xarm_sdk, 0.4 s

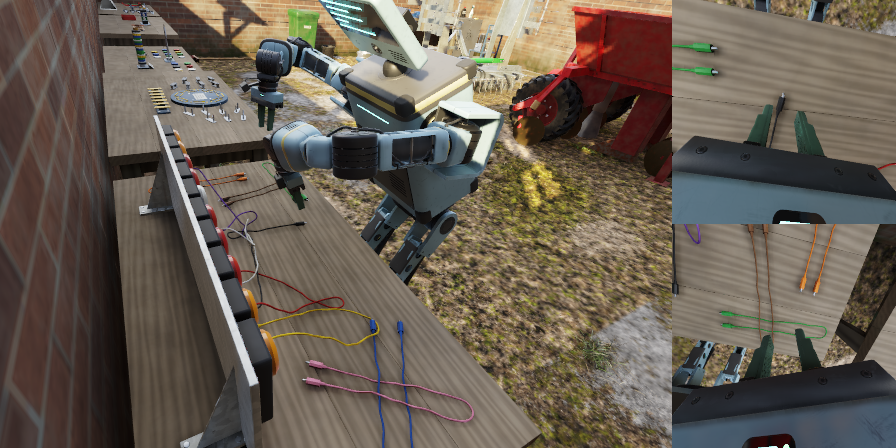R 380 -323 226, 8 2 -100, 42 -91 2, 32. L 386 -6 93, -30 2 -95, 9 100 0, 32. Base. Camera 785 871 686, -43 -70 -57, -88 47 9
right.set_servo_cartesian([379.8, -323.5, 226.2, 179.0, -4.4, 24.6])
right.set_gripper_position(246)
left.set_servo_cartesian([385.7, -5.6, 93.2, -179.8, -17.3, 174.6])
left.set_gripper_position(246)
base.move(0.0, 0.0, 0.0)

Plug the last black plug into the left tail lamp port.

right.set_servo_cartesian([379.9, -323.6, 226.1, 179.0, -4.4, 24.6])
left.set_servo_cartesian([386.4, -5.2, 68.4, -180.3, -25.9, 172.2])
base.move(0.0, -0.1, 0.0)
